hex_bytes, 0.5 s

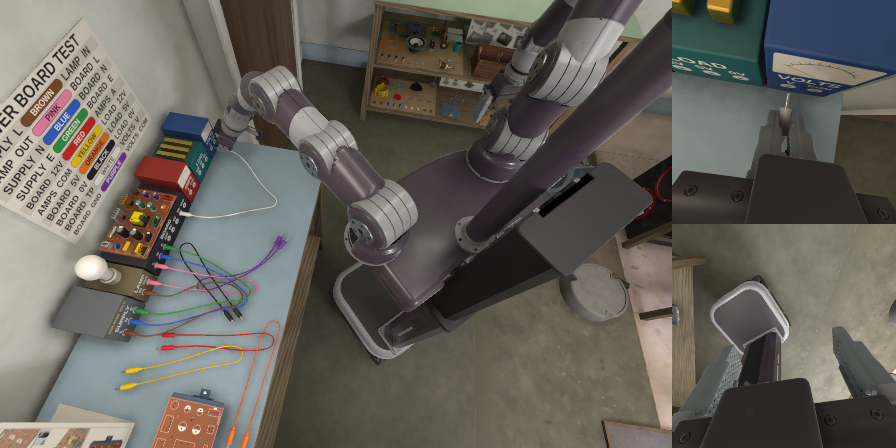R 480 646 683, 0 100 0, 97 0 24, 94. L -349 823 683, -49 87 10, 20 -1 98, 11. Base. Camera 872, 3 90 44, 100 -4 0

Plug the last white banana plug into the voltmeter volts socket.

80080080080080080000087C7F684E800800800FFF800800800
